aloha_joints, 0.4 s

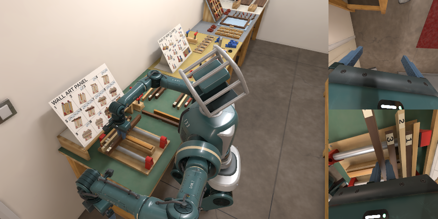R joints 95 10 -93 81 -85 89 -4, 474 15 123, 0 -1 -100, 97 -26 0, 14. L joints -2 118 3 104 117 -84 78, 370 448 230, 0 -1 -100, -90 43 0, 110. Torso joints 320. Base. Camera 69 730 1059, 17 -71 -68, -97 -23 1
[-0.033, 2.053, 0.049, 1.814, 2.049, -1.467, 1.368, 1.00, 1.653, 0.168, -1.629, 1.411, -1.483, 1.547, -0.070, 0.13, 0.320, 0.000, 0.000, 0.000]

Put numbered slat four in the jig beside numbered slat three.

[-0.033, 2.053, 0.049, 1.814, 2.049, -1.467, 1.368, 1.00, 1.610, 0.176, -1.653, 1.422, -1.520, 1.498, -0.076, 0.00, 0.320, 0.000, 0.000, 0.000]
